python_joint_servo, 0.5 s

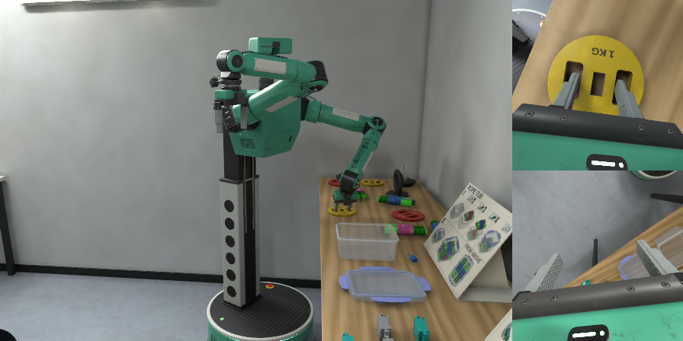R joints 114 -6 76 108 -118 -97 -107, 347 -584 514, 0 0 -100, 0 100 0, 110. L joints 75 31 -122 108 81 -82 36, 362 206 17, -34 37 -87, 73 69 1, 53. Torso joints 762. Base. Camera 1258 -1626 692, -60 77 -23, 79 61 -2
right.servo_j([1.991, -0.102, 1.326, 1.891, -2.059, -1.691, -1.873])
right.gripper.move(0.110)
left.servo_j([1.307, 0.540, -2.127, 1.890, 1.411, -1.432, 0.629])
left.gripper.move(0.053)
torso.move(0.762)
base.move(0.000, 0.000, 0.000)

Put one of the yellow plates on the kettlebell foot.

right.servo_j([1.992, -0.101, 1.326, 1.892, -2.060, -1.690, -1.875])
left.servo_j([1.355, 0.574, -2.116, 1.948, 1.441, -1.460, 0.635])
left.gripper.move(0.034)
